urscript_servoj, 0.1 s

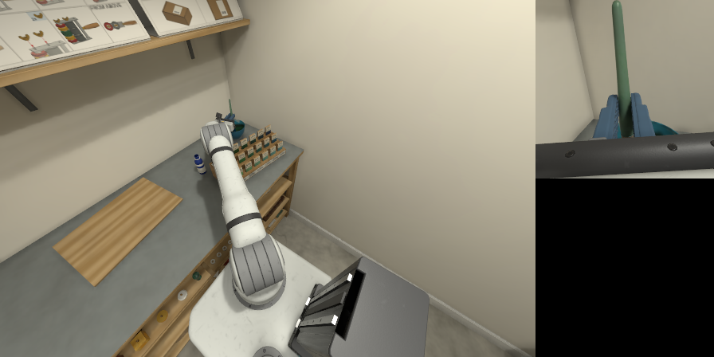R joints 34 73 57 -129 53 -36, 714 -600 992, 31 -95 1, -95 -31 -1, 14. Torso joints 547. Base. Camera -32 87 1574, 37 -53 -76, -82 -57 0
servoj([0.5859, 1.2713, 0.9933, -2.2522, 0.9337, -0.6341])
rq_move(222)
set_torso([0.547])
set_base([0.000, 0.000, 0.0000])

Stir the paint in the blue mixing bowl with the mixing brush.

servoj([0.5896, 1.2125, 1.1274, -2.2952, 0.9807, -0.5622])
rq_move(254)
